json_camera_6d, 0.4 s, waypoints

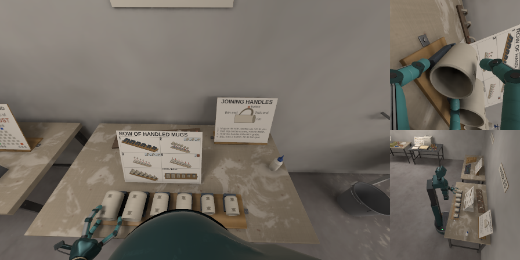R -390 380 604, 7 -49 87, 75 -55 -37, 99, tips 0 -58 153, 49 29 153, -50 29 153. Base. Head -16 48. Camera 766, 0 -67 -74
{"arm": {"position": [-0.390, 0.380, 0.604], "rotation": [-0.657, -0.679, -0.328, 0.751, -0.546, -0.372], "gripper": 0.099, "thumb": [0.000, -0.058, 0.153], "index": [0.049, 0.029, 0.153], "middle": [-0.050, 0.029, 0.153]}, "base": [0.000, 0.000, 0.000], "head": [-0.278, 0.839]}

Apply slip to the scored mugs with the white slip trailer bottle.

{"arm": {"position": [-0.390, 0.397, 0.572], "rotation": [-0.657, -0.679, -0.328, 0.750, -0.546, -0.373], "gripper": 0.099, "thumb": [0.000, -0.058, 0.153], "index": [0.050, 0.029, 0.153], "middle": [-0.050, 0.029, 0.153]}, "base": [0.000, 0.000, 0.001], "head": [-0.275, 0.839]}
